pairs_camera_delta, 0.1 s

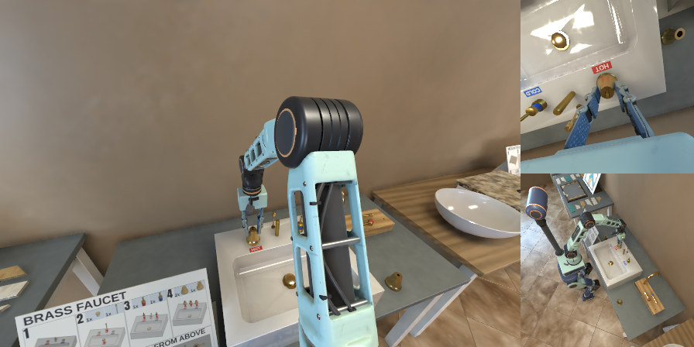R -28 214 735, 0 87 50, -98 11 -19, 35. Base. Camera 763, 0 -86 -51

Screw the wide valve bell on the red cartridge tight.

position x=+0 y=+0 z=+0 rotation rx=+0.0 ry=+7.8 rz=+4.6 grip=-5 | base forward=+0 left=+0 turn_left=+0.0
